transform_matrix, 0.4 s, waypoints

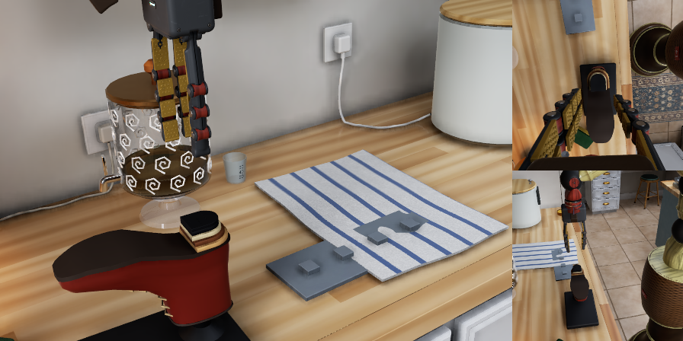R 565 24 314, 1 -1 -100, -99 10 -1, 51. Camera -60 331 589, 76 -48 -43, -55 -83 -5
matrix: -0.104 -0.995 0.006 0.565 -0.995 0.104 -0.005 0.024 0.005 -0.007 -1.000 0.314; gripper: 0.051

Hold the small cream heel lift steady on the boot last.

matrix: -0.104 -0.995 0.003 0.566 -0.995 0.104 -0.006 0.025 0.005 -0.003 -1.000 0.317
